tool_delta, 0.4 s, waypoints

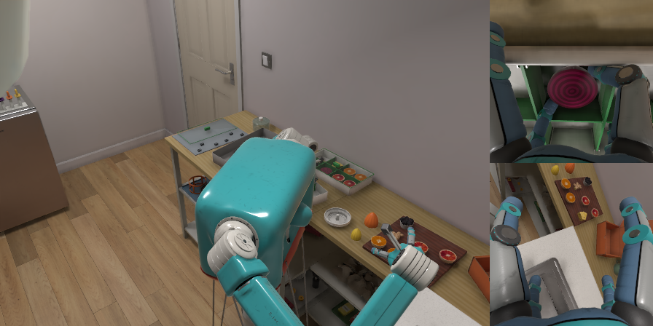R 376 762 727, 26 64 72, 93 4 -37, 126, tips 0 -73 123, 72 0 123, 0 72 123, -72 0 123. L 250 1138 1583, -3 100 3, 95 4 -31, 55, tips 0 34 123, 87 0 115, 0 -34 123, -87 0 116. Base. Camera 1172, -2 54 84, 100 3 0

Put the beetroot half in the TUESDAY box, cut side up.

R500500500 L500500497500500500502t500501500i500500500m500499500r500500500 B500500500
